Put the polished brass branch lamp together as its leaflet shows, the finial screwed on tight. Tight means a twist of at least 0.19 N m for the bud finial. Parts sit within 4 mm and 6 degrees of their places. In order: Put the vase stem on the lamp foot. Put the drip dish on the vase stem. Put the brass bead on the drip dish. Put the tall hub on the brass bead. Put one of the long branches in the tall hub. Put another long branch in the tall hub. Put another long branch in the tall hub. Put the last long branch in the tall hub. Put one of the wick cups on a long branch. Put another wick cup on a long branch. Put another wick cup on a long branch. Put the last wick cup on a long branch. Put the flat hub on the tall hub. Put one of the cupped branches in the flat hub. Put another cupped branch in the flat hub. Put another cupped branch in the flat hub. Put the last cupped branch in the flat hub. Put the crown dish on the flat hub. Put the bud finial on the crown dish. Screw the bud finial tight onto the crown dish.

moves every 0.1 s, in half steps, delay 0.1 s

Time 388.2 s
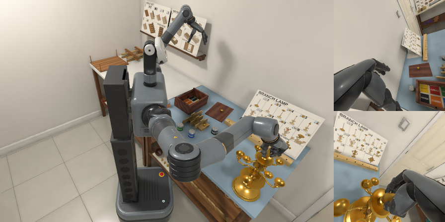C539 R620666384499600500598500521017t512527623i525561624m506560624r486543556e518615332 L559619596500600500401500511096t517513622i529394623m506393625r482393621e484639580

Rt501499500i500501500m500502500
Rt501499500i500502500m500502500
Rt501498500i500503500m500503500
Rt502493500i501509500m500510500r500499504
Rt503492500i501512500m500512500r500499505
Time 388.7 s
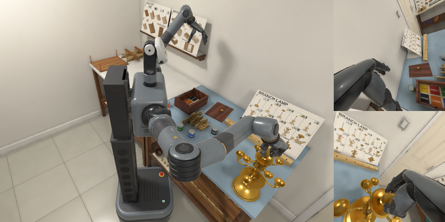C539 R620666384499600500598501520023t512524623i525564625m506563624r486543556e518615332 L559619596500600500401500511096t517513622i529394623m506393625r482393621e484639580

Rt503495500i501509500m500510500r500499505
Rr500499505
Rt502500500r500499505
Rr500499504
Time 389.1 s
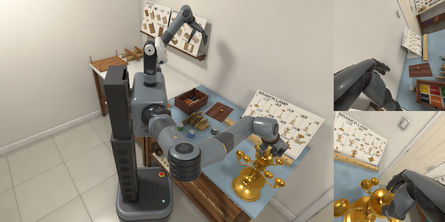C539 R620666384499600500598501520042t515517623i526576625m506576624r487541563e518615332 L559619596500600500401500511096t517513622i529394623m506393625r482393621e484639580

hold
hold
R500470500
R500442500
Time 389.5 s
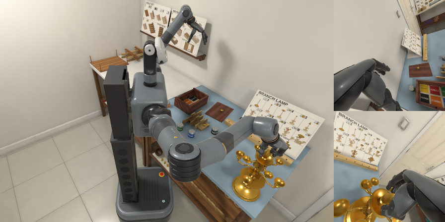C539 R620666384499600500598501520043t517517623i526576625m506576624r487540566e518615332 L559619596500600500401500511096t517513622i529394623m506393625r482393621e484639580

R498430499
R494432508t500497501i500503500m500503500
R476446550t500492501i501509500m500509500
R454464594t500491500i501509500m500509500
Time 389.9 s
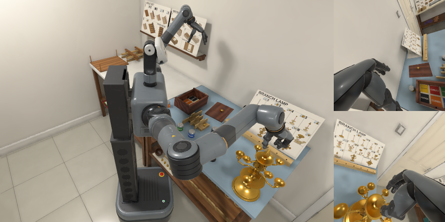C539 R619651385500600500598500520046t517515624i526578625m506578625r487540566e518613333 L559619596500600500401500511096t517513622i529394623m506393625r482393621e484639580

R445478612
R446484608
R455490589i500501500m500501500e526482518
R467494568e522480517
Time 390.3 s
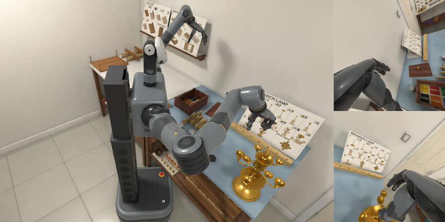C539 R608646408500600500598500520061t517508623i527585625m506586624r487540566e523611335 L559619597500600500401500511096t517513622i529394623m506393625r482393621e484639580

R480498538
hold
hold
hold
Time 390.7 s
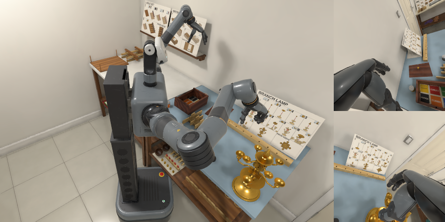C539 R605646415500600500598500520062t517507623i527586625m506586624r487540566e526608338 L559619596500600500401500511096t517513622i529394623m506393625r482393621e484639580

hold
hold
hold
hold
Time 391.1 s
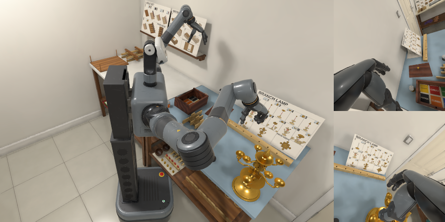C539 R605646415499600500598500520062t517507623i527586625m506586624r487540566e526608338 L559619596500600500401500511096t517513622i529394623m506393625r482393621e484639580

hold
hold
hold
hold
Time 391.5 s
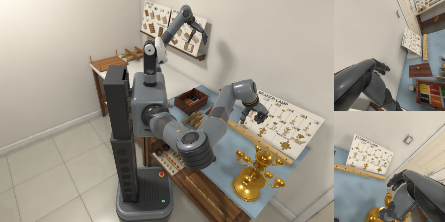C539 R605646415499600500598501520062t517507623i527586625m506586624r487540566e526608338 L559619596500600500401500511096t517513622i529394623m506393625r482393621e484639580

done
